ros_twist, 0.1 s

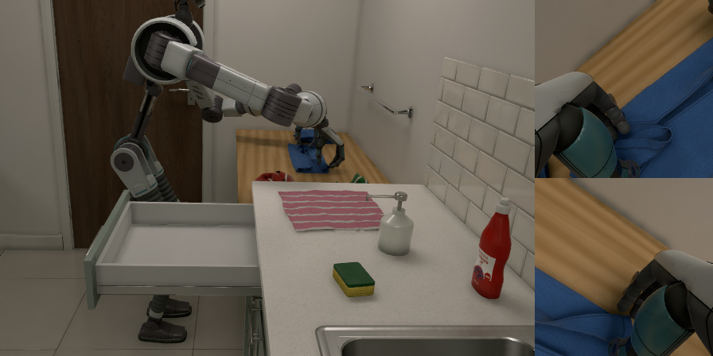R 718 21 846, -19 0 -98, 98 -1 -19, 40, tips 21 28 153, 30 88 155, 6 88 154. L 658 302 854, -15 2 -99, -98 15 15, 40, tips 21 -28 153, 30 -88 155, 6 -88 154. Base. Camera 317 -2087 1503, 6 94 -33, 100 -5 5

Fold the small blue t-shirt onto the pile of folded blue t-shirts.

right_twist: {linear: {x: -0.037, y: -0.004, z: 0.001}, angular: {x: -0.01, y: 0.15, z: 0.00}}
right_gripper: {position: 0.039}
right_thumb: {thumb_x: 0.000, thumb_y: 0.000, thumb_z: 0.000}
right_index: {index_x: 0.000, index_y: 0.000, index_z: 0.000}
right_middle: {middle_x: 0.000, middle_y: 0.000, middle_z: 0.000}
left_twist: {linear: {x: -0.059, y: 0.005, z: 0.001}, angular: {x: 0.03, y: 0.13, z: 0.01}}
left_gripper: {position: 0.040}
left_thumb: {thumb_x: 0.000, thumb_y: 0.000, thumb_z: 0.000}
left_index: {index_x: 0.000, index_y: 0.000, index_z: 0.000}
left_middle: {middle_x: 0.000, middle_y: 0.000, middle_z: 0.000}
cmd_vel: {linear: {x: 0.000, y: 0.000}, angular: {z: 0.00}}
